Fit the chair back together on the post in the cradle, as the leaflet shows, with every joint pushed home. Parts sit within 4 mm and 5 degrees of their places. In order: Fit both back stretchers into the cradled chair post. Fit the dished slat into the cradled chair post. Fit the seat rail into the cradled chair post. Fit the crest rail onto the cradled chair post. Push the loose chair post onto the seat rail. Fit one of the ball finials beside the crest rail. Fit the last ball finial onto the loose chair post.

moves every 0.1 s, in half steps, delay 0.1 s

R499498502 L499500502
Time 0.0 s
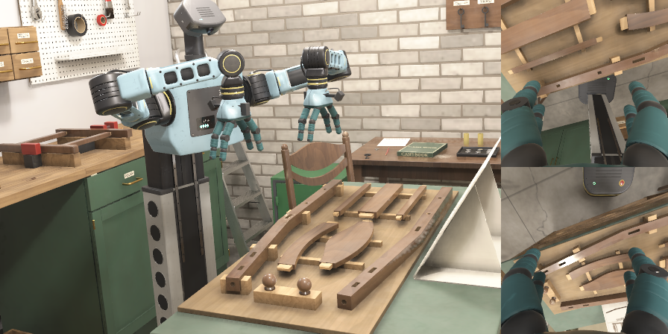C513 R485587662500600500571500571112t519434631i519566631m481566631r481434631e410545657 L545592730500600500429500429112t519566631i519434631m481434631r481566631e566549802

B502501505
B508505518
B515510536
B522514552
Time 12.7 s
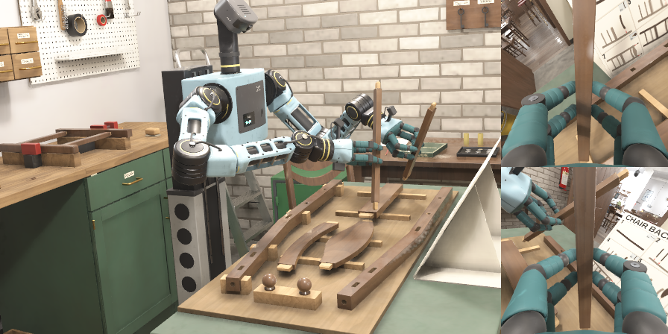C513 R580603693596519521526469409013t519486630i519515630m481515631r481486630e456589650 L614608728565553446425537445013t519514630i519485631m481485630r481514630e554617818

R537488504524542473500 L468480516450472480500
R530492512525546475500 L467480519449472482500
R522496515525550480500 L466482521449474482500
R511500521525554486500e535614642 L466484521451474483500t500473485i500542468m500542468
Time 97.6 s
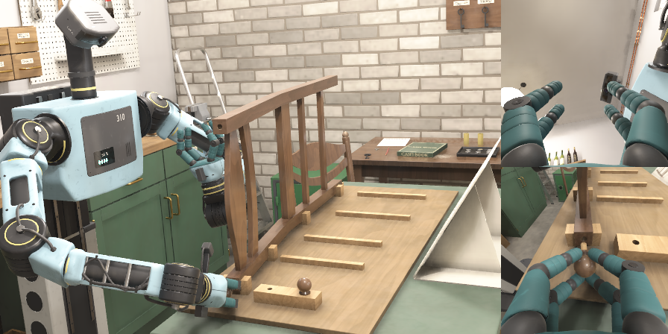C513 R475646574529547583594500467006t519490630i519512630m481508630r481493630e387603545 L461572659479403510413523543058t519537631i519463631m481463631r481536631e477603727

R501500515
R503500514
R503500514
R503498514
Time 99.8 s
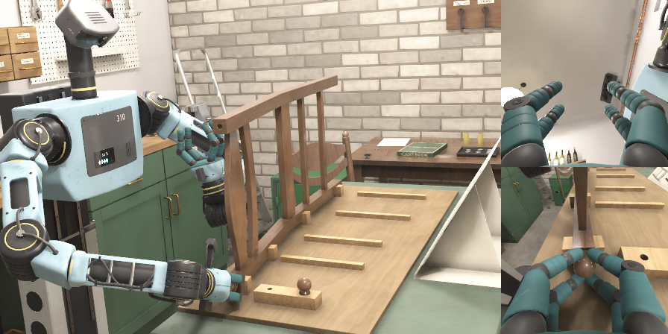C513 R478646582533545583593500463004t520491629i519511630m481507629r481494630e386605547 L461572659479403510413523543058t519537631i519463631m481463631r481536631e477603727

R497496501500500496500t499502499i500493497m500496497r500505497
Rt499494501i500502500m500506500r500494500
Rt499491501i500507501m500511501r500488501
Rt499490501i500508501m500512502r500487501
Rt499493501i500507501m500511502r500488501
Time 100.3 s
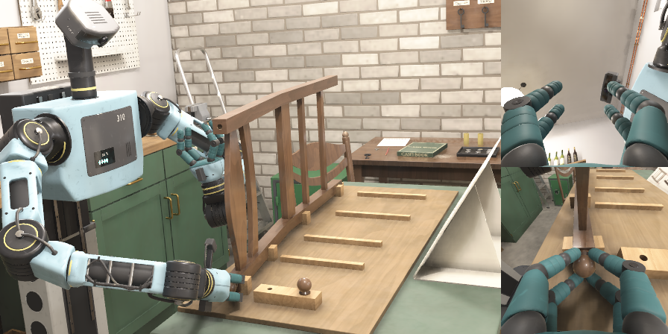C513 R478646582533544583593499463011t519486630i519514630m481511629r481489630e385605547 L461572659479403510413523543058t519537631i519463631m481463631r481536631e477603727

R497496492499500502500t500498501i500503501m500506502r500494501
R492490482500500504500i500501500m500501500r500499500
R485480462499498502500t500501500m500499500
R482472448499494497500r500502500
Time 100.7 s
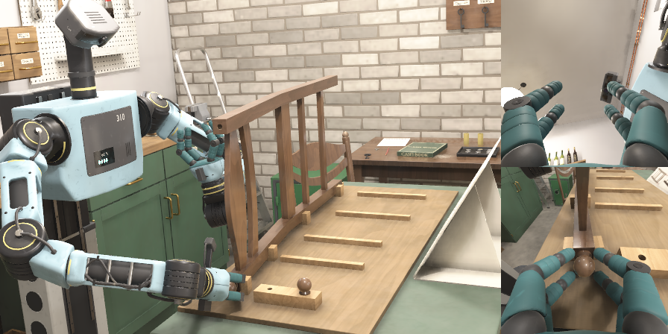C513 R478645581533545583593499464023t519480631i519520631m481521631r481479631e385605546 L461572659479403510413523543058t519537631i519463631m481463631r481536631e477603727

R486468447494488489500
R496470455489478479500m500499500
R510476474482470469500
R520482486478462462500t500497500i500503500m500502500r500497500
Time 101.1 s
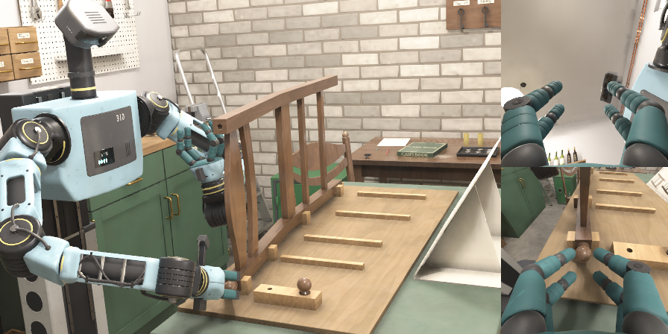C513 R475641572530545584595494469022t519481631i519519631m481520631r481481631e385602545 L461572659479403510413523543058t519537631i519463631m481463631r481536631e477603727

R527486496475458458500
R529486498474456456500
R530486499472456455500i500501500r500499500
R530486499472456455500m500501500
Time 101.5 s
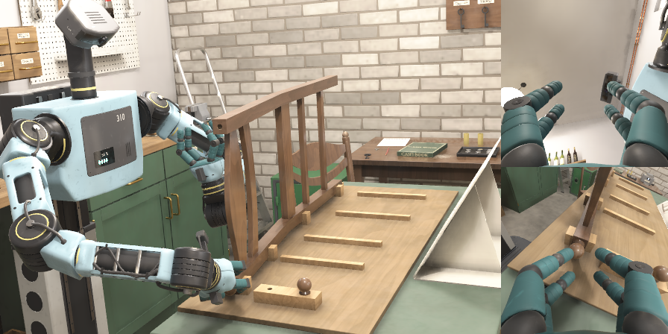C513 R479638570522550584595469493027t519478631i519522631m481521631r481478631e394600546 L461572659479403510413523543058t519537631i519463631m481463631r481536631e477603727

R530486499472456455500
R530488499474456458500
R530488499474456458500
R530486499474456458500
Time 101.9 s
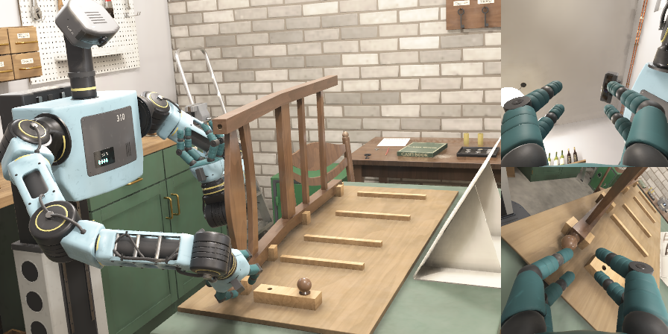C513 R484637570515558580582447523028t519478631i519522631m481522631r481478631e403597549 L461572659479403510413523543058t519537631i519463631m481463631r481536631e477603727

R530486499472454457500
R532486500472454457500
R533486498474454458500
R533486498474456458500
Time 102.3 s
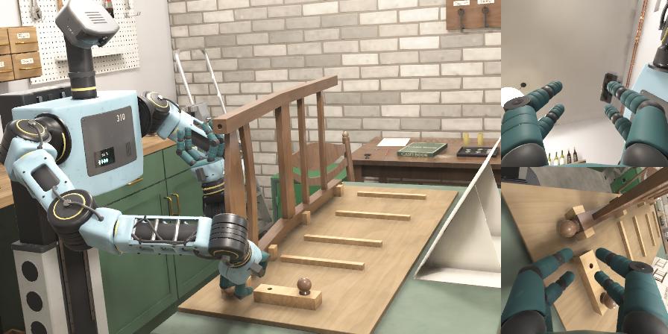C513 R490635569510566574557435551028t519478631i519522631m481522631r481478631e411593552 L461572659479403510413523543058t519537631i519463631m481463631r481536631e477603727

R532488500474456458500
R532488500472454457500
R532488500472454457500
R534488500474454458500
